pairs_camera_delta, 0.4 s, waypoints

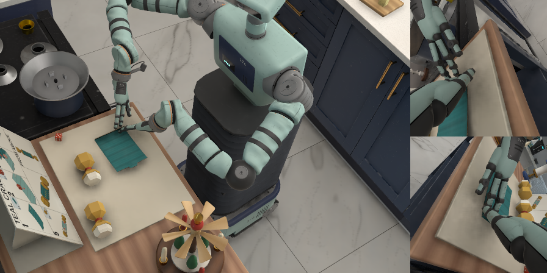R -307 -100 1798, -37 48 80, 8 87 -48, 24, tips 47 87 63, 22 118 85, 4 130 82. L -206 25 1740, -12 79 60, 90 34 -27, 26, tips 47 -87 62, 22 -122 80, 5 -130 82. Base. Camera 1433, 11 -59 -80

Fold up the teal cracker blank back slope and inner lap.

R: position x=-8 y=-8 z=+5 rotation rx=+0.1 ry=+0.0 rz=-0.1 grip=-2 thumb thumb_x=+0 thumb_y=+0 thumb_z=+0 index index_x=+0 index_y=+0 index_z=-1 middle middle_x=+0 middle_y=-2 middle_z=+3 | L: position x=-1 y=+1 z=+1 rotation rx=-0.4 ry=+0.7 rz=-0.5 grip=-2 thumb thumb_x=+0 thumb_y=+0 thumb_z=+0 index index_x=+1 index_y=+3 index_z=+4 middle middle_x=-1 middle_y=+2 middle_z=+2 | base forward=+0 left=+0 turn_left=+0.0
